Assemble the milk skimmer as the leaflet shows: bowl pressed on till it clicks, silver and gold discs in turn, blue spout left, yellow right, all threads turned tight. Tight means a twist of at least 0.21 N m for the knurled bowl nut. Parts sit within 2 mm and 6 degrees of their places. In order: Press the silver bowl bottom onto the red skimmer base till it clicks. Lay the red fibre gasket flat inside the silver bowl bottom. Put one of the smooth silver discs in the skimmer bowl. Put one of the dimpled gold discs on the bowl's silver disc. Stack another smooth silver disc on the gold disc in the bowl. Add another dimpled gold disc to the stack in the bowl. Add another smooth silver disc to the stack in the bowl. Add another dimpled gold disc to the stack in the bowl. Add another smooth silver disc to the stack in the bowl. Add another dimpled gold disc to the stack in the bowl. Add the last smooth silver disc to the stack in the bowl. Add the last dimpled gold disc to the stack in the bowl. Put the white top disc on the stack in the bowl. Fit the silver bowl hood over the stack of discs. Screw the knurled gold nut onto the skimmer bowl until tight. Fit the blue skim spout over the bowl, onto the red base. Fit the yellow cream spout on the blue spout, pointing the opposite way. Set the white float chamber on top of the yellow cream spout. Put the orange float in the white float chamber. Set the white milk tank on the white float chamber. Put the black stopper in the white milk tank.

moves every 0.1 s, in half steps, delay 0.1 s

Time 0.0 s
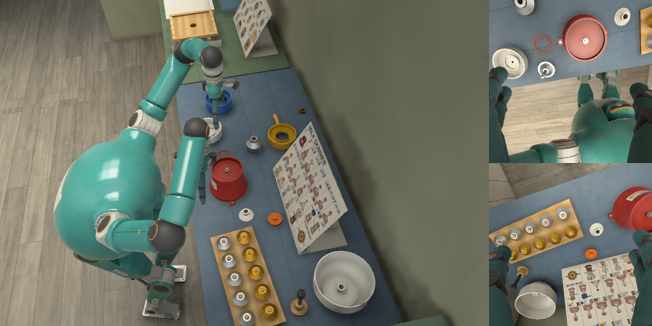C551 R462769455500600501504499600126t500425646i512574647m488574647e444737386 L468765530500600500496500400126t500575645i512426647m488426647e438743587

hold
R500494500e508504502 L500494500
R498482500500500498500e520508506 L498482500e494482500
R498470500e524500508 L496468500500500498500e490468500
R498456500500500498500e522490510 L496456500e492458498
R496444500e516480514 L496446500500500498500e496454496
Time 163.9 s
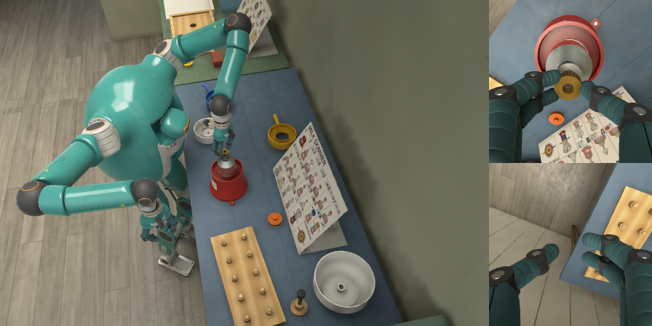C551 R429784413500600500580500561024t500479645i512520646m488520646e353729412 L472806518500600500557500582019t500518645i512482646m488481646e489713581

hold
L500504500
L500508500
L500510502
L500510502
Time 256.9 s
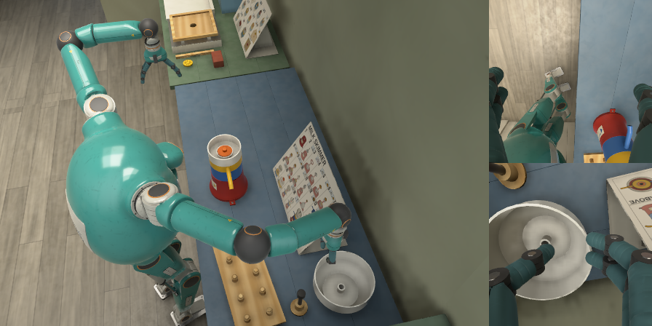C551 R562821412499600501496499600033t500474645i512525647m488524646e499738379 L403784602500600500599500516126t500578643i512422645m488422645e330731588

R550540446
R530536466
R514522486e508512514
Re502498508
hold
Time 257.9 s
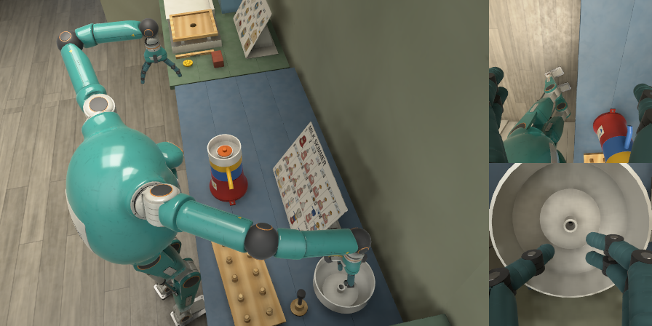C551 R574830399500600500496500600033t500474645i512525647m488524646e504746385 L403784602500600500599500516126t500578643i512422645m488422645e330730588

R502572498
R504582498500500498500
R502574498
R500558498
R500546498
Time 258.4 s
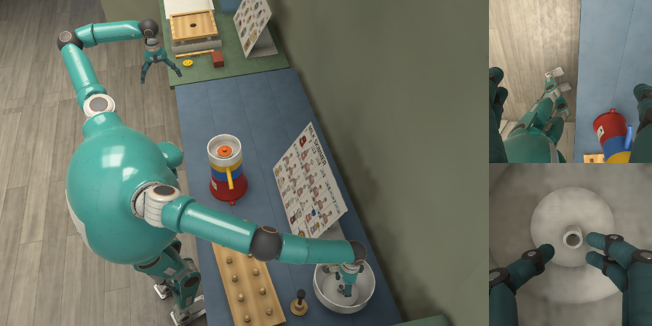C551 R574849398500600500496500600033t500474645i512525647m488524646e507756389 L403784602500600500599500516126t500578643i512422645m488422645e330730588

R500538498t500503500i500496500m500496500
R502522500t500504500i500495500m500495500
R502508500t500504500i500495500
Rt500504500i500495500m500495500
Rt500504500i500495500m500495500
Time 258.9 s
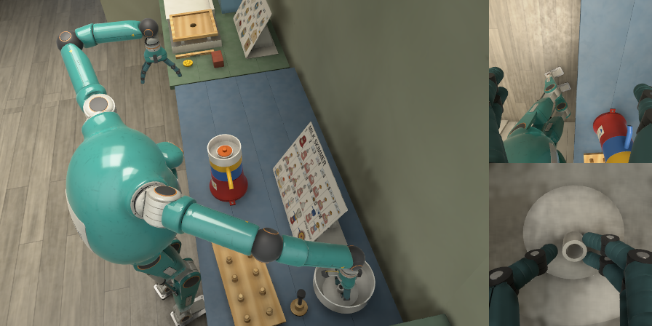C551 R574856398500600500496500600026t500478645i512520647m488520647e508762391 L403784602500600500599500516126t500578643i512422645m488422645e330730588

Rt500504500i500495500m500501500
Rt500504501i500495500m500502500
Rt500499500i500499499m500499499
Rt500506497i500493497m500492498
Rt500514494i500487495m500486496
Rt500520491i500484493m500484494
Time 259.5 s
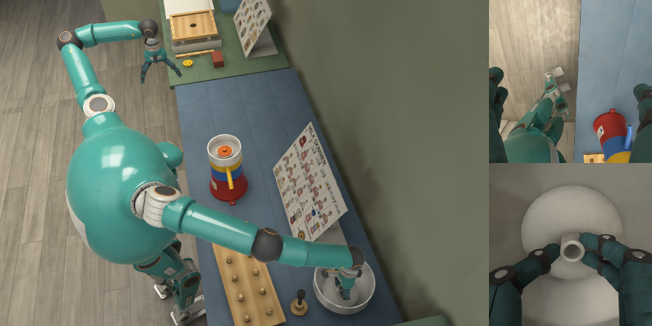C551 R574856398500600500496500600019t500481645i512517647m488518646e508762391 L403784602500600500599500516126t500578643i512422645m488422645e330730588

Rt500515494i500488496m500489496
hold
hold
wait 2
R500498502
hold
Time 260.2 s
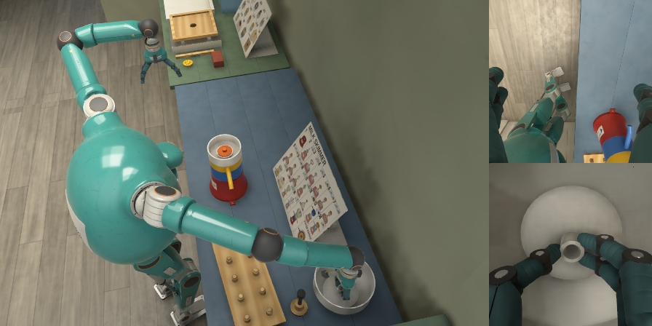C551 R574856398500600500496500600015t500483645i512515646m488515646e508762391 L403784602500600500599500516126t500578643i512422645m488422645e330730588

hold
hold
R498478500
R498456500e496460488
R498428500e492444482
R492410502t500515493i500487495m500489496e486438474
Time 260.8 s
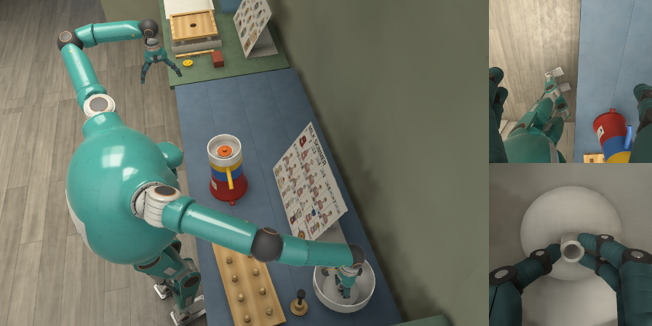C551 R574851398500600500496500600015t500483645i512515646m488515646e507758390 L403784602500600500599500516126t500578643i512422645m488422645e330730588

R484400504t500518492i500485494m500487495e476434464
R474402508t500520491i500484493m500485494e472438460
R462408518i500483493m500484494e466442458
R450416530e466450460
R442424542
